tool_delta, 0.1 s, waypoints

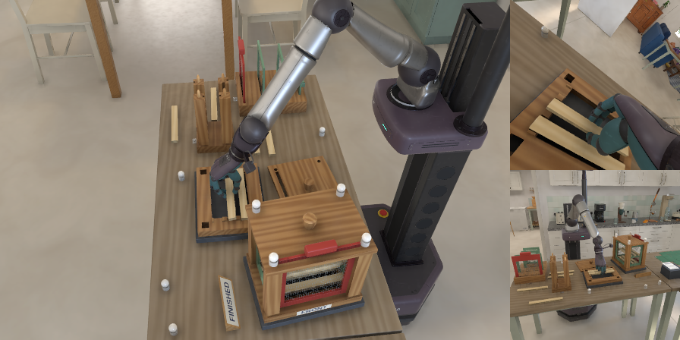R -77 1030 910, 17 98 0, -98 17 -9, 16, tips 15 31 124, 24 62 125, 6 62 125, -10 43 56, -22 42 51. Base. Camera 1915, 0 72 70, 100 0 0

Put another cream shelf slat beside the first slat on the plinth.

R499506503495500500486t505534484i497481493m500484492r500500500l500500500 B499499500
